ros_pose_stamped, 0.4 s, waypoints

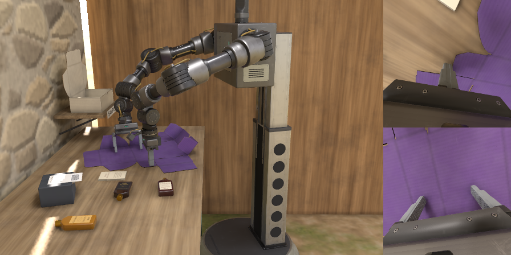R 593 -57 17, -3 34 -94, 100 8 0, 110. L 510 181 26, -1 -1 -100, 8 -100 1, 0. Base. Camera 655 1681 617, -20 -94 -28, -98 22 -2
right_pose: {position: {x: 0.5931, y: -0.0573, z: 0.0173}, orientation: {x: -0.666, y: -0.726, z: -0.116, w: 0.127}}
right_gripper: {position: 0.1100}
left_pose: {position: {x: 0.5101, y: 0.1810, z: 0.0261}, orientation: {x: 0.999, y: 0.042, z: -0.006, w: 0.005}}
left_gripper: {position: 0.0000}
base: {forward: 0.0000, left: 0.0000, turn_left: 0.000}

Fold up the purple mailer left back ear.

right_pose: {position: {x: 0.5930, y: -0.0569, z: 0.0063}, orientation: {x: -0.667, y: -0.725, z: -0.116, w: 0.126}}
left_pose: {position: {x: 0.5169, y: 0.1808, z: 0.0213}, orientation: {x: 0.999, y: 0.042, z: -0.004, w: 0.002}}
